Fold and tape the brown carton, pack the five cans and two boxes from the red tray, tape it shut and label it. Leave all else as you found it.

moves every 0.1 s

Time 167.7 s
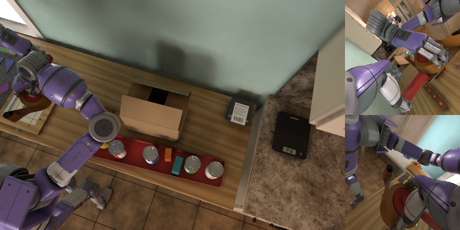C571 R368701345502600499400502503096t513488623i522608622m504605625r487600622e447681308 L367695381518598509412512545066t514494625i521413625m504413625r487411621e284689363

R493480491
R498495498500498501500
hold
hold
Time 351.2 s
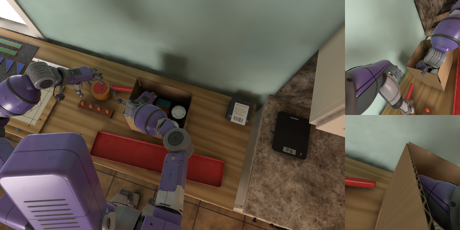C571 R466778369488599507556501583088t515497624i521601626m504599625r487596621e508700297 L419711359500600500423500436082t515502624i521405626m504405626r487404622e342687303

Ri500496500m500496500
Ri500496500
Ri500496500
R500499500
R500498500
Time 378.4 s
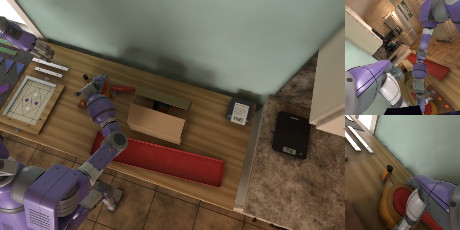C571 R401794398499600500497500600096t515477617i521617618m504617619r487618615e439746307 L374689383517598509411511545073t515500624i521412625m504412625r488412622e306696361

Rt500499500 Lt501482501i499511500m500506499
Lt500497500i499500500m500500499
Lt500501499i500497500m500499500
Lt500506499i500495500
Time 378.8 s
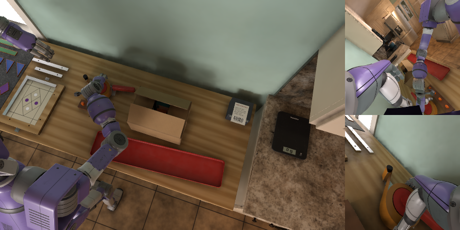C571 R401794398499600500497500600096t515477617i521617618m504617619r487618615e439746307 L374689383517598508411511545064t515493625i520415625m504414625r488412622e306696361

L501500500t500501499i501498500
Li500499500
hold
Lt500499500
hold
Rt500505503i500495503m500496503r500494503
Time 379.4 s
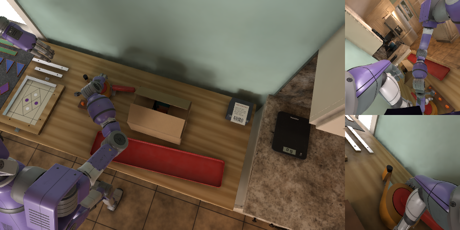C571 R401794398500600500497500600096t515477617i521617618m504617619r487618615e439746307 L374689383517598508411511545066t515494624i521413625m504413625r488412622e306696361

hold
Ri500495503m500495503r500495503
Ri500495503m500495503r500496503
Rt500497498i500497502m500495503r500496503
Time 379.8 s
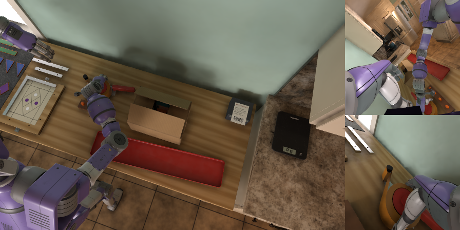C571 R401794398499600500497500600096t515481620i521612621m504611623r487611620e439746307 L374689383517598509412511545066t515494624i521413625m504413625r488412622e306696361

Ri500501500m500495503r500495503
R500501500i500501499m500495502r500494502
Rm500495501r500494501
Rm500495500r500495500
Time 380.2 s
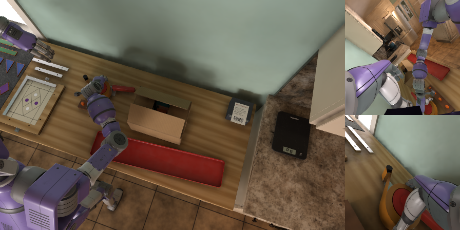C571 R401794398500600500497500600096t515478618i521612621m504604625r488604622e439746307 L374689383517598508412511545066t515494624i521413625m504413625r488412622e306696361

Rm500495500r500496500
Rm499500500r500496500
Rt500517505i500491503m500495500r500501500
Rt501535507i499481505m500490501
Rt501548504i499474505m500485500
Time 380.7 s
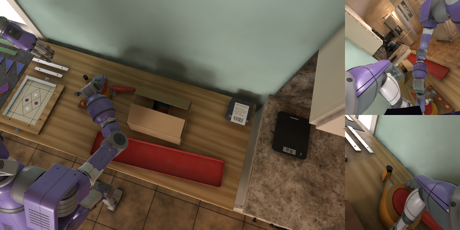C571 R401794398500600500497500600096t515487621i521607622m504603625r488602622e439746307 L374689383517598509412511545066t515494624i521413625m504413625r488412622e306696361

Ri499477504m500483500
Ri499476504m501480500r500499500 L500500500
hold
hold
R500488500
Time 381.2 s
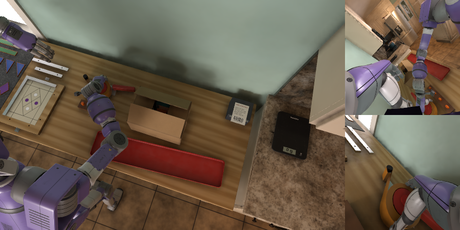C571 R401794398500600500497500600096t515490622i521607622m503604625r488602622e439746308 L374689383517598508412511545066t515494624i521413625m504413625r488412622e306696361

R500476499500500499500
R499466498500497499500 L501501499
R497465492498494499500t499539501i499473505m501477500 L502504498
R495465482496486498500r500493501 L505509498
